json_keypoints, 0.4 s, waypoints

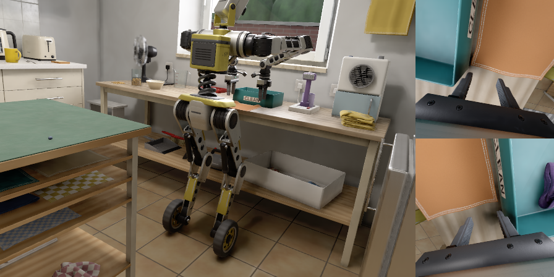R 433 -94 845, 5 0 -100, 100 2 5, 54. L 430 132 845, 5 0 -100, -100 -2 -5, 54. Base. Camera -1403 -869 1121, 81 51 -28, 55 -83 8
{"right": {"points": [426.4, -93.7, 964.9, 396.0, -94.9, 843.1, 469.6, -93.4, 847.0]}, "left": {"points": [423.1, 132.0, 965.1, 392.9, 131.4, 843.3, 466.4, 132.6, 847.3]}, "base": [0.0, 0.0, 0.000]}

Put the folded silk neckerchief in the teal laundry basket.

{"right": {"points": [384.2, -68.9, 974.1, 335.5, -69.6, 853.4, 436.2, -67.7, 854.8]}, "left": {"points": [381.0, 106.3, 974.5, 332.4, 105.0, 853.8, 433.0, 106.5, 855.2]}}
